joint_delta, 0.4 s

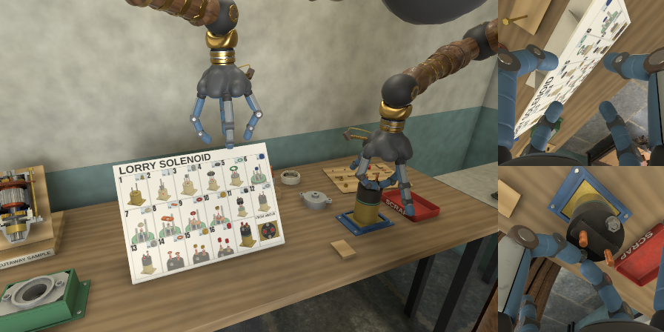R joints 30 78 -118 134 -120 78 25, 379 -29 139, 0 2 -100, -9 -100 -2, 7, tips 0 -14 161, 134 0 168, -1 13 160, -129 0 171. L joints 78 98 -99 129 -90 78 -49, 505 385 318, 0 0 -100, -17 -99 0, 83, tips 0 51 179, 52 0 179, 0 -51 178, -52 0 179. Torso joints 456. Base. Camera -191 553 569, 86 -28 -43, -32 -95 -3

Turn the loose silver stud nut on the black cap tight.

R558450499526426514691501t500499500i501500500m500501500r498500498 L500500499498500500498501i499500500m500500500r500500500 B500500500
